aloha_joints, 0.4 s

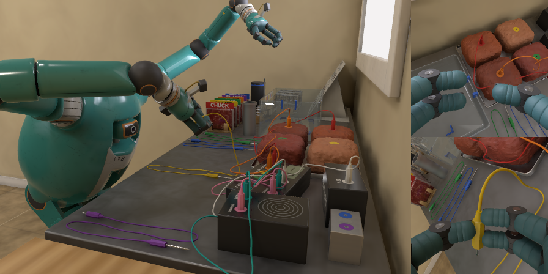R joints 126 102 -88 117 -31 43 -95, 495 -163 160, 24 82 -53, 54 -56 -63, 3, tips 0 -12 129, 12 9 131, -12 9 131. L joints 145 92 -75 89 -72 75 -83, 598 289 349, 66 -36 -67, -47 -88 0, 22, tips 0 20 130, 12 -19 131, -12 -20 131. Torso joints 353. Base. Camera 803 -980 346, -34 91 -26, 94 34 -1
[2.527, 1.604, -1.303, 1.548, -1.254, 1.312, -1.453, 0.18, 0.000, 0.020, 0.130, 0.012, -0.019, 0.131, -0.012, -0.020, 0.131, 2.198, 1.783, -1.543, 2.035, -0.542, 0.753, -1.665, 0.03, 0.000, -0.012, 0.129, 0.012, 0.009, 0.131, -0.012, 0.009, 0.131, 0.353, 0.000, 0.000, 0.000]

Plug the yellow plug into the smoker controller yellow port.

[2.527, 1.603, -1.303, 1.548, -1.254, 1.312, -1.453, 0.17, 0.000, 0.021, 0.129, 0.012, -0.020, 0.131, -0.012, -0.019, 0.130, 2.017, 1.828, -1.497, 2.100, -0.374, 0.308, -2.183, 0.00, 0.000, 0.005, 0.117, 0.012, -0.006, 0.121, -0.012, -0.006, 0.122, 0.353, 0.000, 0.000, 0.000]
